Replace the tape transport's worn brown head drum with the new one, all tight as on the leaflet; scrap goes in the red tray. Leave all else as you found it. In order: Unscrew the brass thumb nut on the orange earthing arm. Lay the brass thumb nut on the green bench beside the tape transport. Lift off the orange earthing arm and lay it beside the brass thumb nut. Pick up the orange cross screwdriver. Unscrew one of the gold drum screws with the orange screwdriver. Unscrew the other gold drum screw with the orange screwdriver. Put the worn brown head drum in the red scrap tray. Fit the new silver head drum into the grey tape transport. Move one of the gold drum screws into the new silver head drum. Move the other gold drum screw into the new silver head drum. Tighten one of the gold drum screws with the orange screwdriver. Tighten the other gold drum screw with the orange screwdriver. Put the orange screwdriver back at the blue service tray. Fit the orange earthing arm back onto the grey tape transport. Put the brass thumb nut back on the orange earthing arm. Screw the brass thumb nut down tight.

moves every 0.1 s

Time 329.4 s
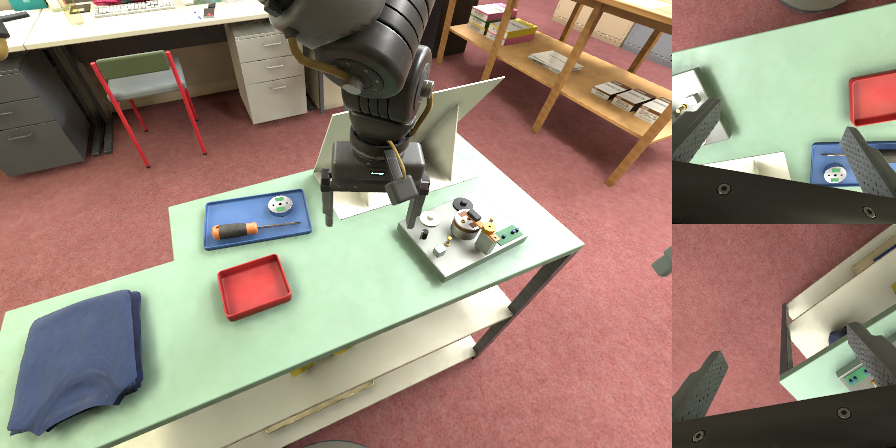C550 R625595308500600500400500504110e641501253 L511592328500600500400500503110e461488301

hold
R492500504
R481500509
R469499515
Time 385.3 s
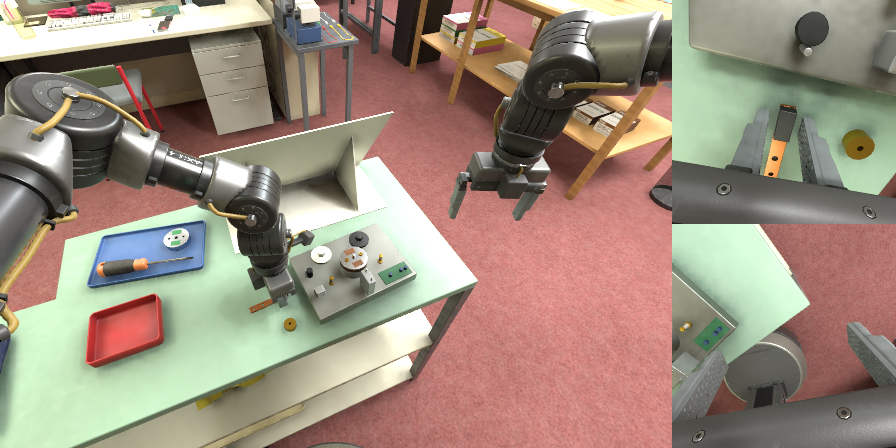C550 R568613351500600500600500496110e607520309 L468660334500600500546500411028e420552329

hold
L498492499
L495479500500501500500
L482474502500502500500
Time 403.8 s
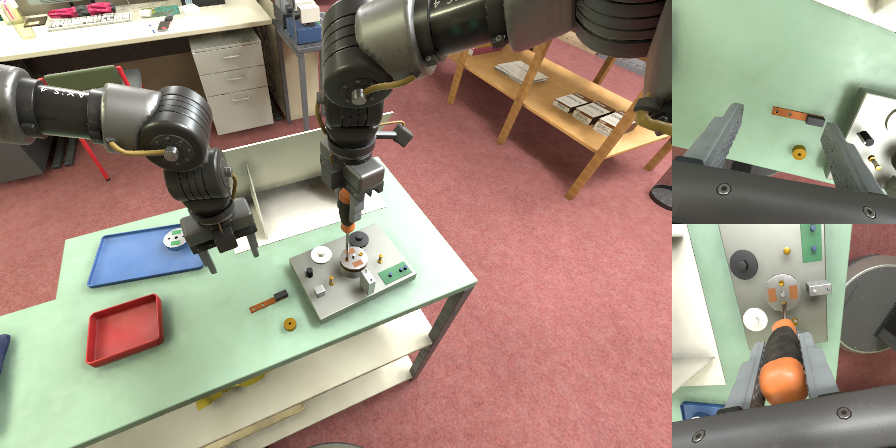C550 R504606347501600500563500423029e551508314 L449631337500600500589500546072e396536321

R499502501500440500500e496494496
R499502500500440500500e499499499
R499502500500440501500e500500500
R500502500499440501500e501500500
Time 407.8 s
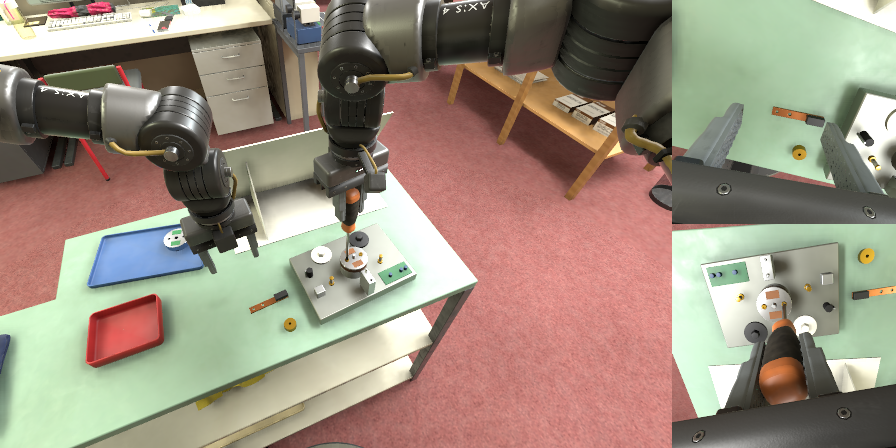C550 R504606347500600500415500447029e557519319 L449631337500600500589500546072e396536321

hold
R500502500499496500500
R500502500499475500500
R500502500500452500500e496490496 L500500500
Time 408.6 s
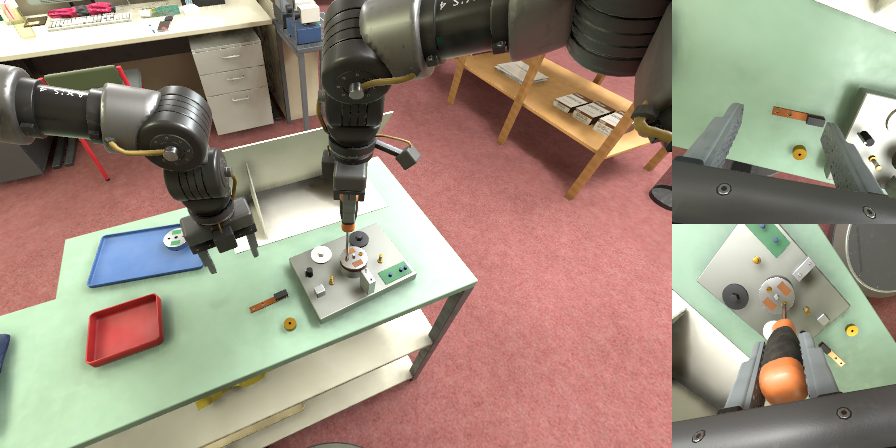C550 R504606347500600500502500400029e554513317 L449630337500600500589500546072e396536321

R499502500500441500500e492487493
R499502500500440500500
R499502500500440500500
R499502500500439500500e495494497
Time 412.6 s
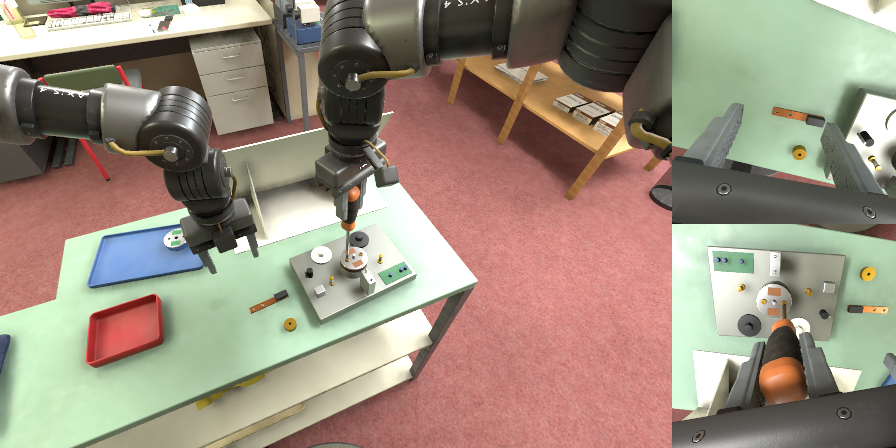C550 R504606347500600500424500436029e557518319 L449631337500600500589500546072e396536321

R500505500499516500500
hold
hold
hold
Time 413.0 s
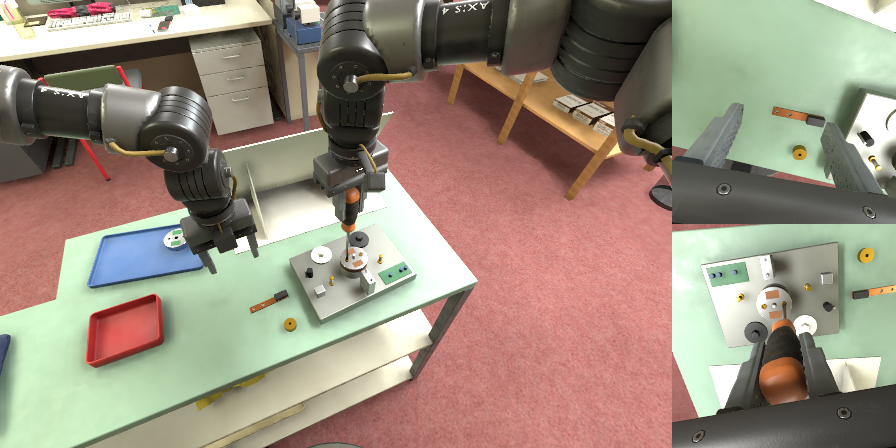C550 R504606347500600500415500447029e557520320 L449631337500600500589500546072e396536321

R500502500500475500500
R500502500500450500500e496488495
R500502500500441500500
R500502500500440500500
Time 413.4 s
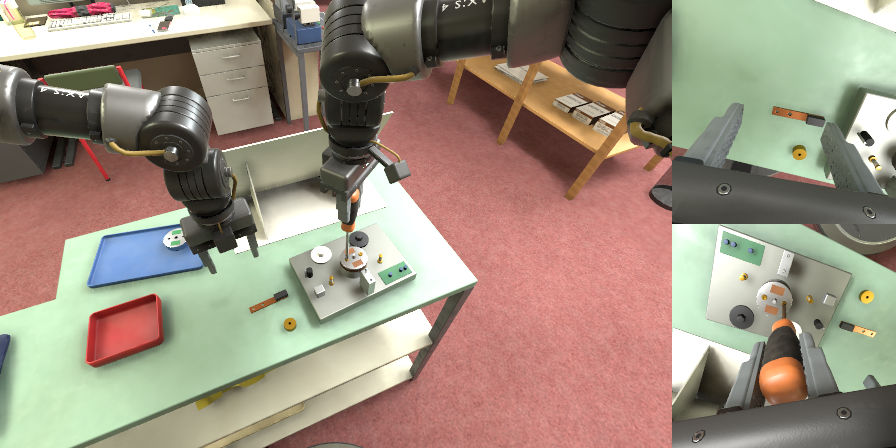C550 R504606347500600500458500409029e555516318 L449631337500600500589500546072e396536321

R499502501500440500500
R499502501500441500500e492486493
R499502500500440500500
R499502500500440500500
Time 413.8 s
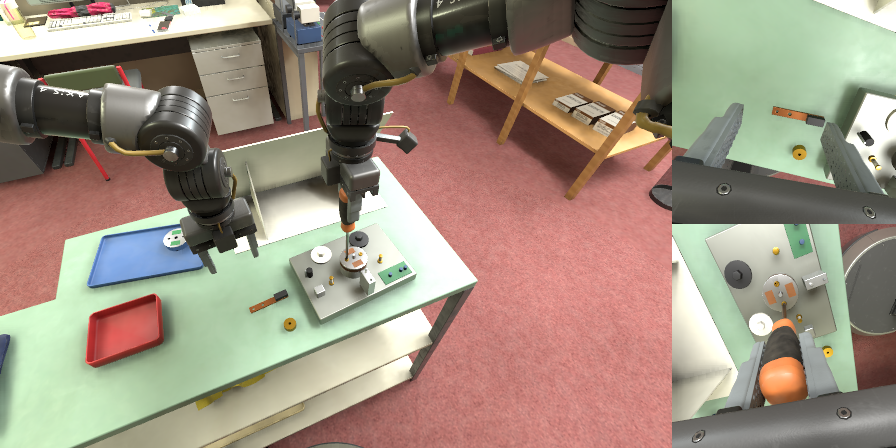C550 R504606347500600500545500411029e552510315 L449631337500600500589500546072e396536321

R499502500500441500500
R499502500500440500500
R499502500500440501500e498497498
R499502500500440501500e501500500
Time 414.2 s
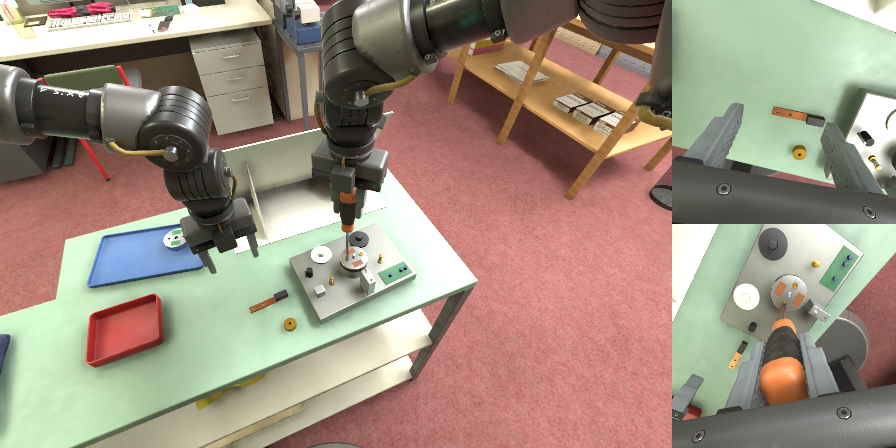C550 R504606347501600500598499479029e549506313 L449631337500600500589500546072e396536321

R499502500500440501500e502501501
R499502500500440501500e503502502
R499502500500440501500e502501501
R499502500500440501500e502501501
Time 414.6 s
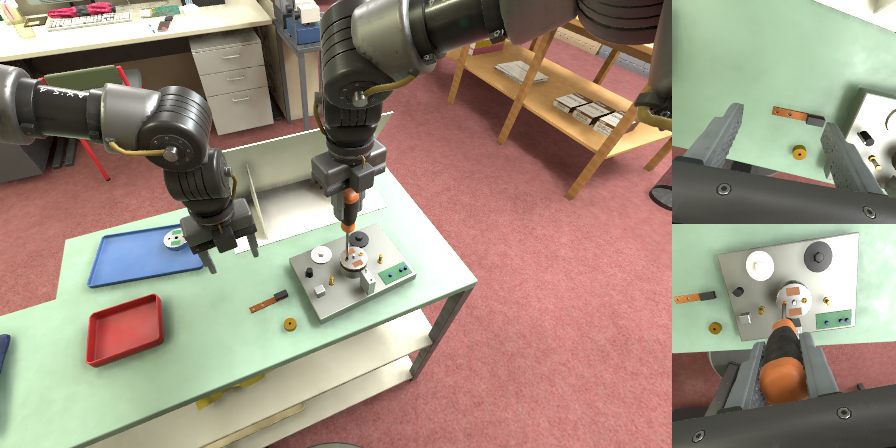C550 R504606347501600500578499563029e549506313 L449631337500600500589500546072e396536321

R499502500500440501500e503502502
R500502500500440501500e503501501
R500502499499441501500e503500500
R500502499500441501500e503502501
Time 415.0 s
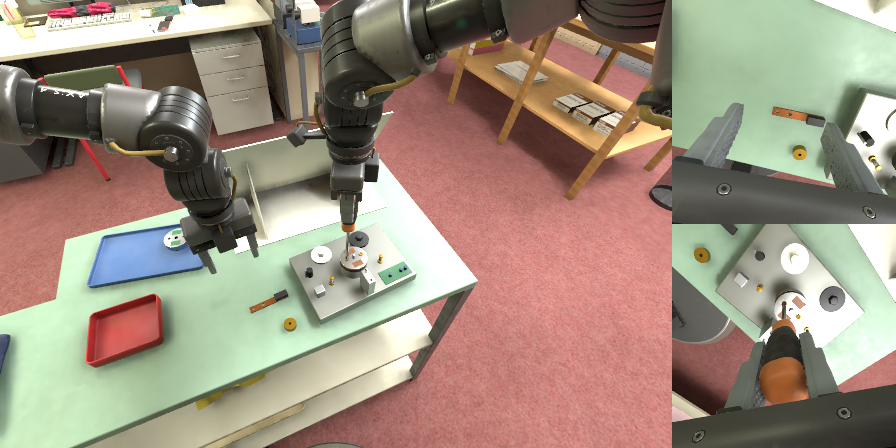C550 R504606347501600500500500600029e549506313 L449631337500600500589500546072e396536321

R500502499500440501500e503502502
R500501500499446501500e502501501
R500497500499478501500
R499493500499513501500
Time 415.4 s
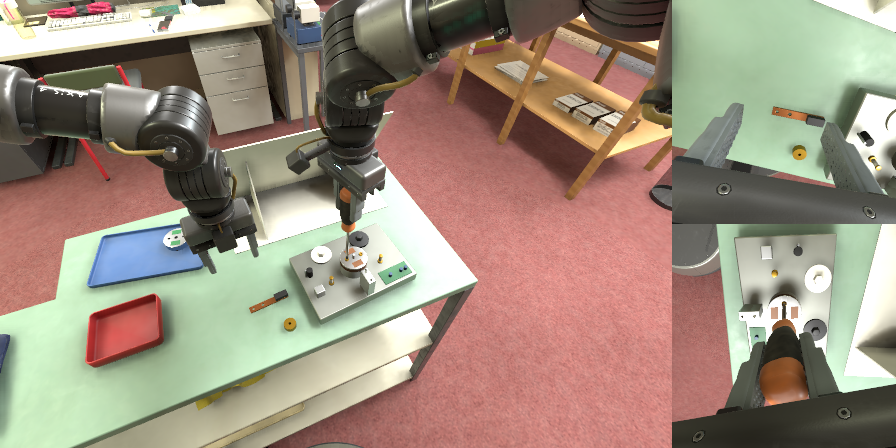C550 R504606346500600500439500579029e550506312 L449631337500600500589500546072e396536321

R499493500500538501500
R500497500500552500500
R500499500500557500500
R500500501500558500500
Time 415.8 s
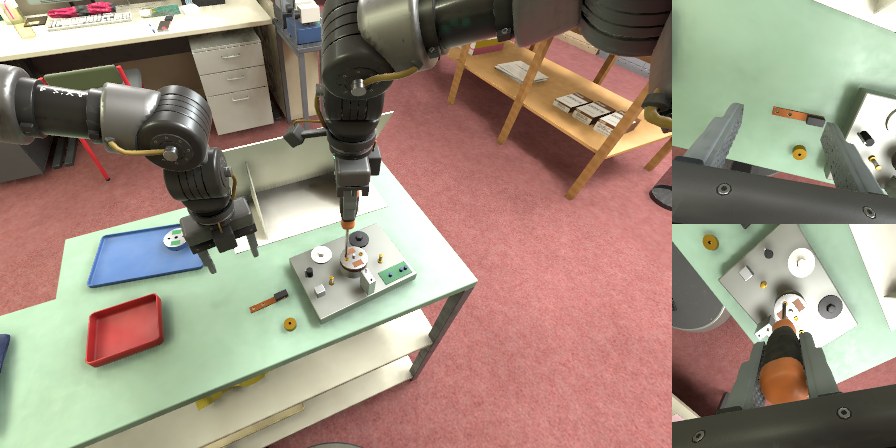C550 R503604347500600500505500600029e553509315 L449630337500600500589500546072e396536321

R500500501500559500500
R500500500500559499500e502510505
R500499500500559500500
R500500500500559500500
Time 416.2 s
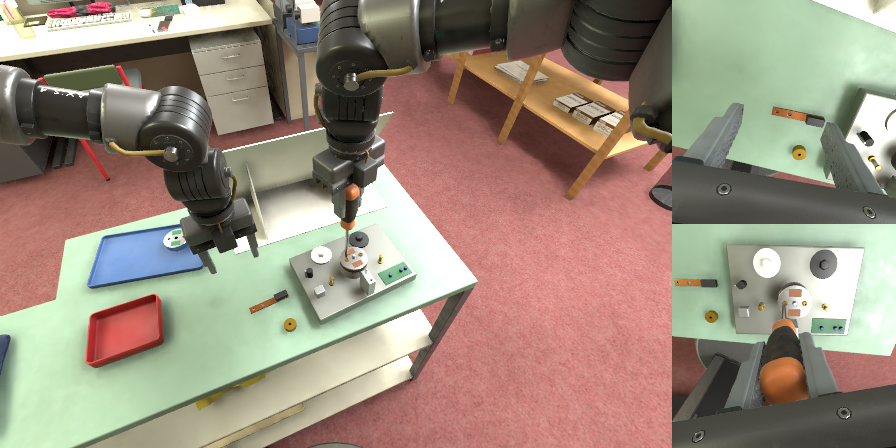C550 R503604347500600500582500557029e555515318 L449631337500600500589500546072e396536321

R501500500500558500500e501504501
R501500500500559500500e500500500
R501499500500559500500e499497499
R501500499500558500500
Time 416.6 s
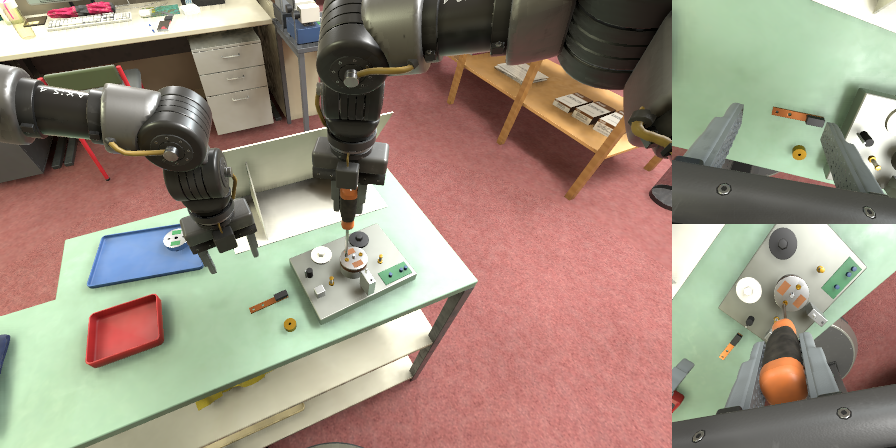C550 R504604347500600500596500472029e556516318 L449631337500600500589500546072e396536321

R501500499500558500500e500501500
R501500500500559500500e499497499
R500499500500559500500e499497499
R500499499500559500500e500500500
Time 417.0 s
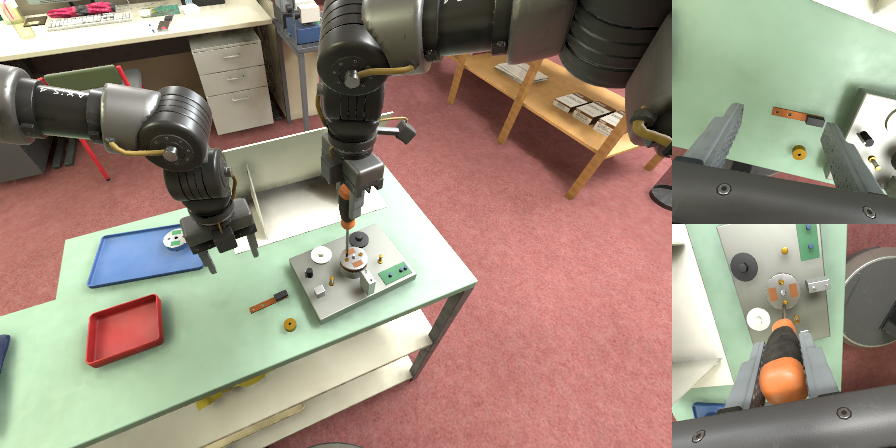C550 R504604347500600500539500408029e556516318 L449631337500600500589500546072e396536321

R500500499500559500500e500500500
R501500499499558500500e501500500
R501501499500559500500e500500500
R500502499500557500500e501503501
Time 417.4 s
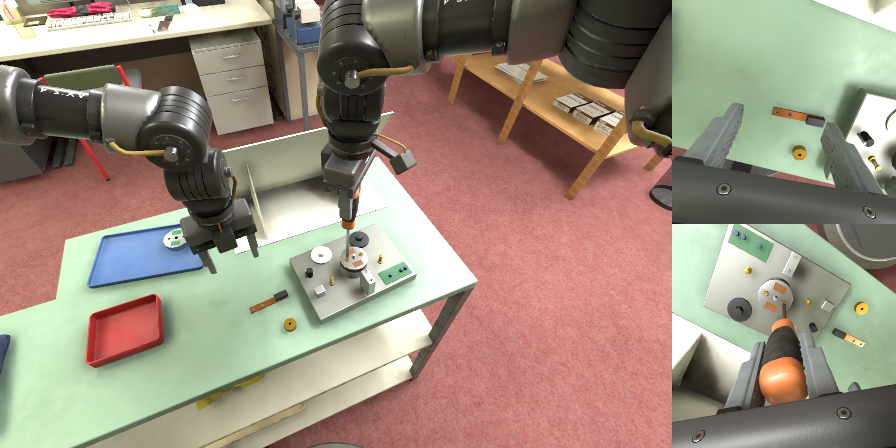C550 R504604347500600500451500413029e556516318 L449631337500600500589500546072e396536321

R499505499500545500500
R500507500500531500500
R500505500500516500500
hold
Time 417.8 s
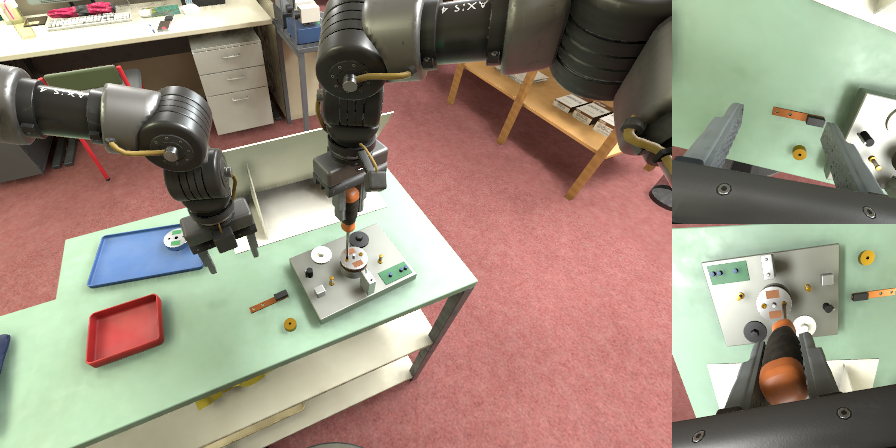C550 R504606347500600500416500446029e556520319 L449631337500600500589500546072e396536321

R500502499500501500500
hold
hold
hold
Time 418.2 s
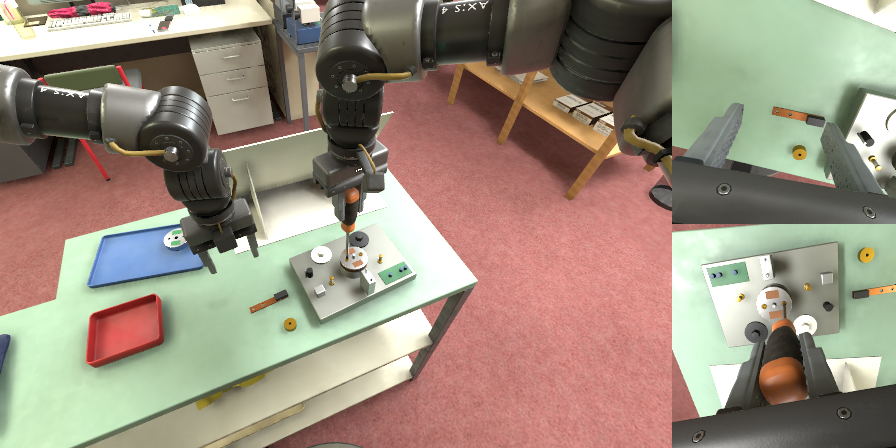C550 R504606347500600500415501448029e557520320 L449631337500600500589500546072e396536321

R500502500499476500500
R501502500499453500500e497489496
R500502500500444500500
R500502500500444500500
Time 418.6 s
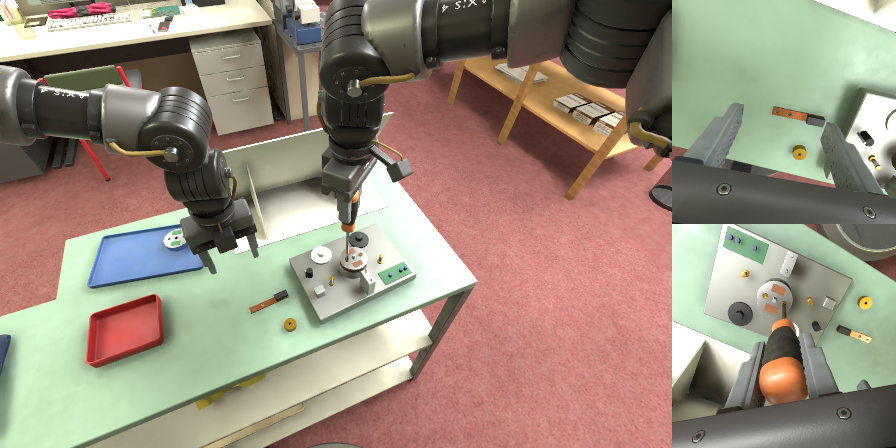C550 R504606347500600500464500407029e556516318 L449631337500600500589500546072e396536321

R500502501500443500500e493488494
R500502501500444500500
R499502500500445500500
R499502500500444500500
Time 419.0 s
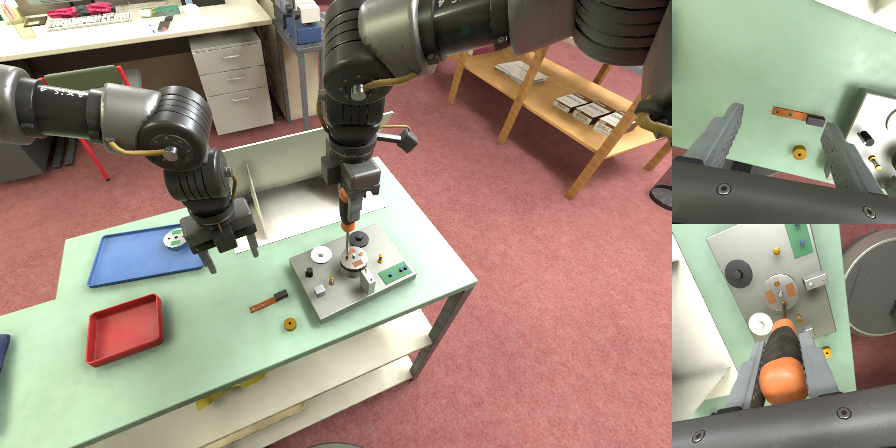C550 R504606347500600500545500411029e553511316 L449631337500600500589500546072e396536321

R499502500500444500500e490487493
R499502500500443500500
R499502500500443500500e495496497
R499502500500444500500e499501500
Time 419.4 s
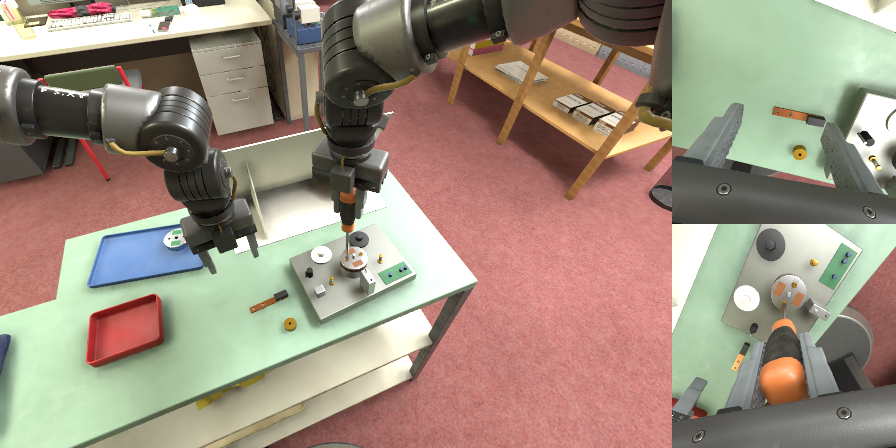C550 R504606347501600500597499474029e550507313 L449631337500600500589500546072e396536321

R499502500500444501500e501500500
R500502500500444501500e502501501
R499502500500444501500e502502501
R499501500500448501500
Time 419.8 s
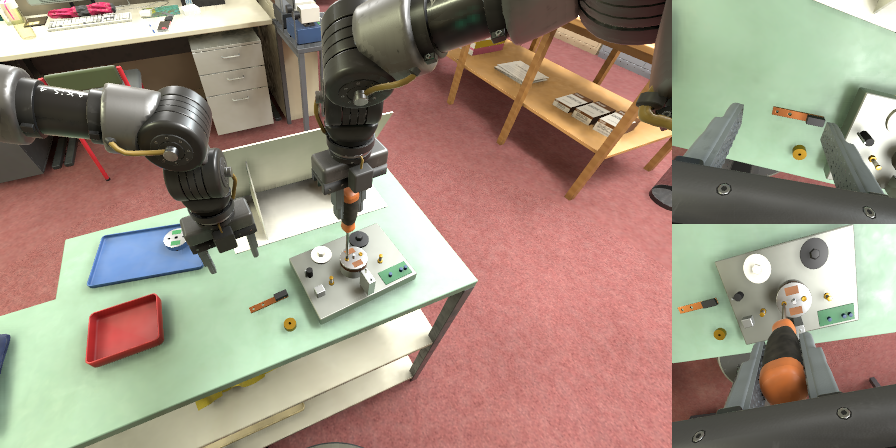C550 R504606347501600500585499553029e549506313 L449630337500600500589500546072e396536321

R499497500500467501500e501497499
R499493500500492501500
R500493500500522501500
R501497500500547500500
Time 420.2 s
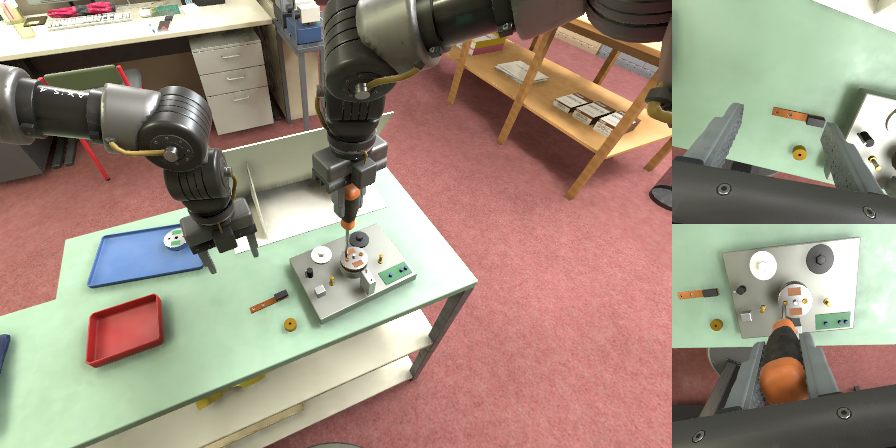C550 R504604347500600500588500548029e551506313 L449631337500600500589500546072e396536321

R501499500500557500500
R501500501500558500500
R501500500500559500500e505511506
R500500500500559500500
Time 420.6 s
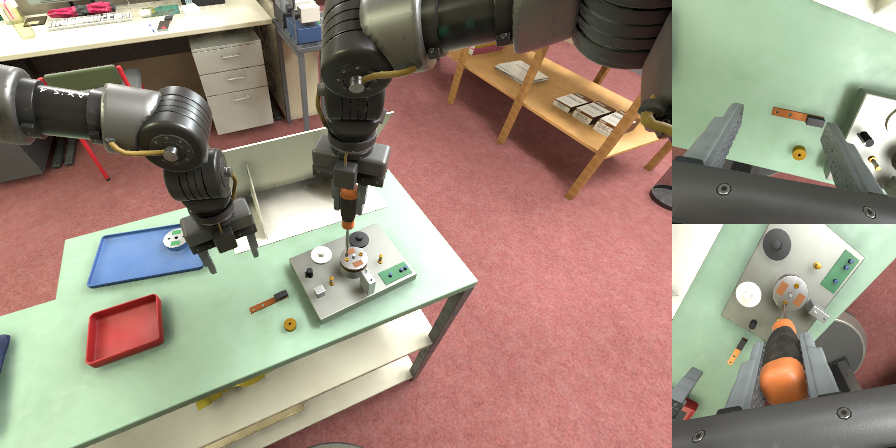C550 R504604347500600500592500462029e554511316 L449631337500600500589500546072e396536321

R500499499500559500500e502509504
R501500499499559500500
R501500499499558500500
R501500500500559500500e501503502
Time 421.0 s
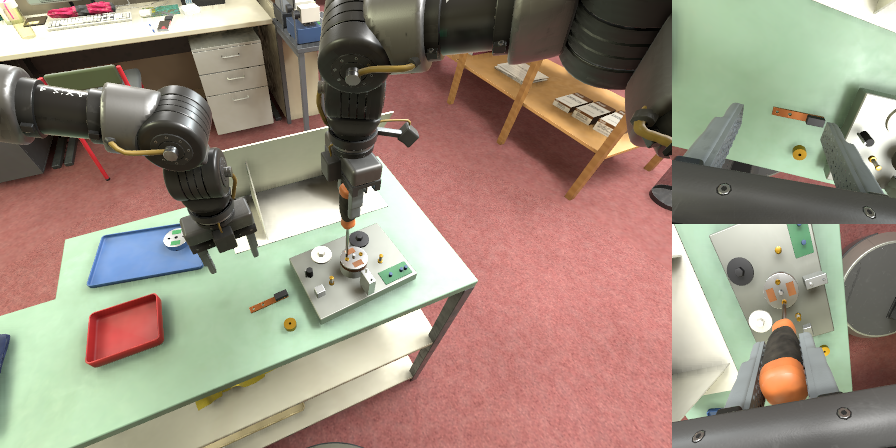C550 R504604347500600500528500404029e556517318 L449631337500600500589500546072e396536321

R500500499500559499500e499500500
R499499498500558500500e499500500
R500501499500558500500e500498499
R500502500500557500500e500500500
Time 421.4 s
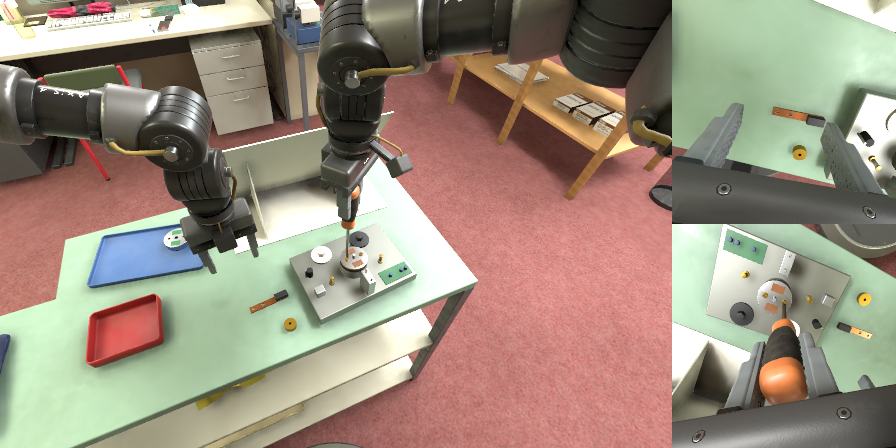C550 R504604347500600500442500418029e556516318 L449631337500600500589500546072e396536321

R500505499500545500500
R500507499500530500500
R500505500500516500500
hold
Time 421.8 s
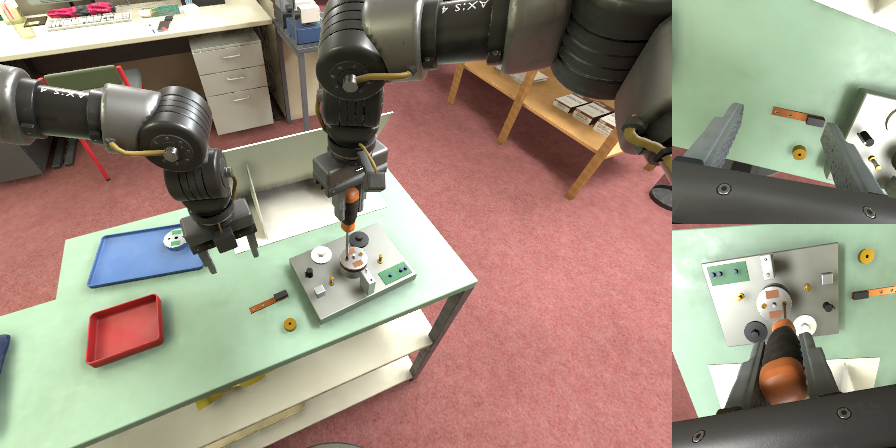C550 R504606347500600500415500447029e556519319 L449631337500600500589500546072e396536321

hold
R500502500500477500500
R500501500499453500500e497489495
R500501500499445500500
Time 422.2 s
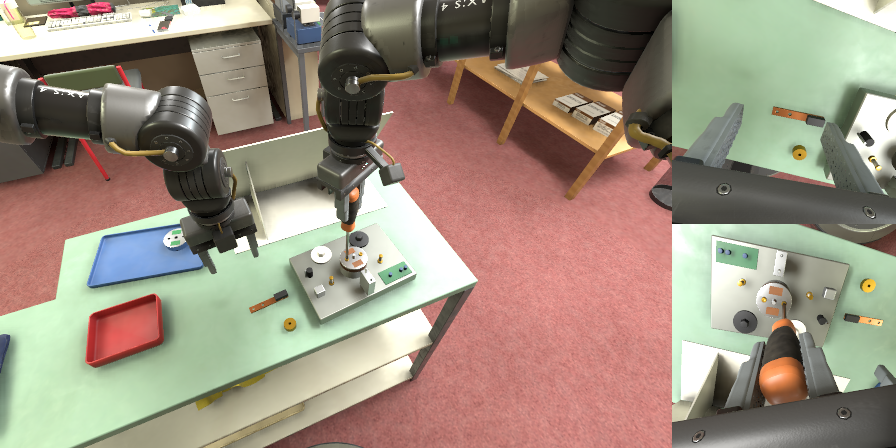C550 R504606347500600500446500416029e556517318 L449631337500600500589500546072e396536321

R500501500500445500500
R500501500500445500500e494487494
R500501501500445500500
R500501500500445500500
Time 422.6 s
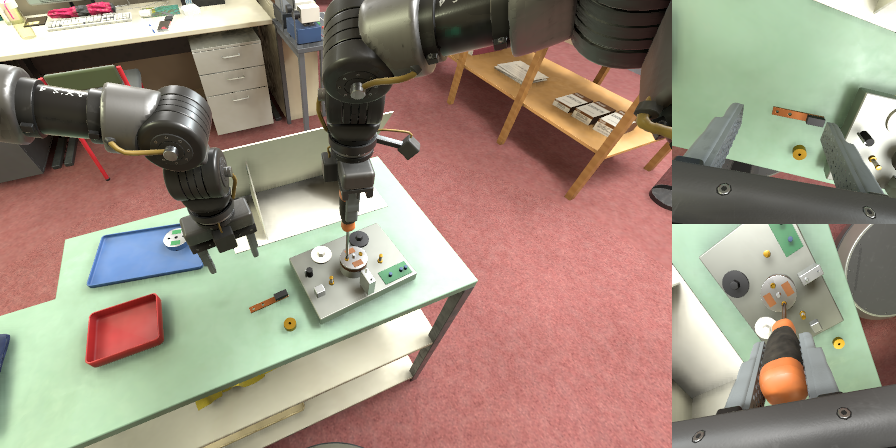C550 R504606347500600500526500403029e554511316 L449630337500600500589500546072e396536321

R499501500500446500500
R499501500500446500500e491487493
R499501500500446500500
R499501500500446500500e496495497
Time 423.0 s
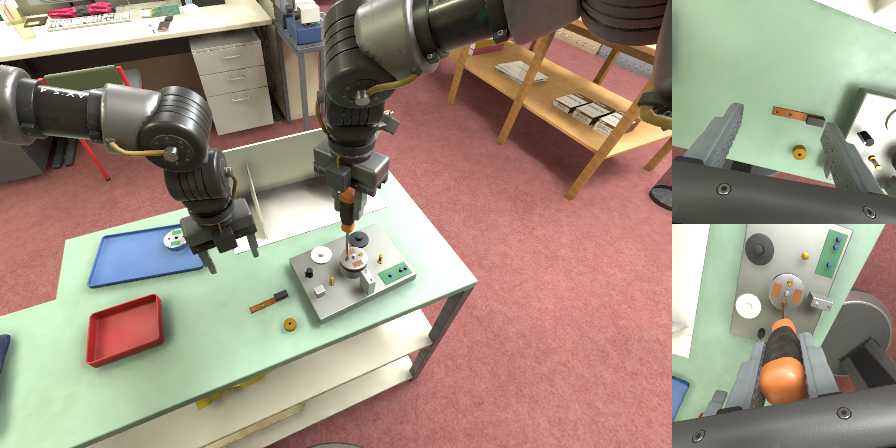C550 R504606347500600500588500453029e550507313 L449631337500600500589500546072e396536321

R499501500500446500500e500500500
R500501501500445501500e502501501
R500501500500446501500e502501501
R499501500500447501500e502502501
